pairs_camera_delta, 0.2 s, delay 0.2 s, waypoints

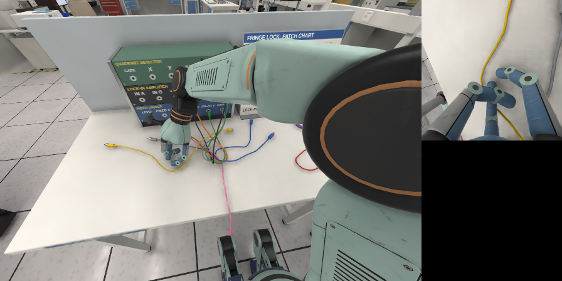R -141 65 472, -35 83 44, 62 -15 77, 26, tips 0 29 108, 15 8 146, -15 8 146. Base. Head -9 49. Camera 1276, 0 -66 -75

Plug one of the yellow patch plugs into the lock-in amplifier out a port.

position x=-2 y=+1 z=+2 rotation rx=-0.2 ry=-0.2 rz=-0.1 grip=+3 thumb thumb_x=+0 thumb_y=+0 thumb_z=+1 index index_x=+3 index_y=+3 index_z=+2 middle middle_x=-1 middle_y=+4 middle_z=+2 | base forward=+0 left=+0 turn_left=+0.0 | head pan=-0.2 tilt=+0.0
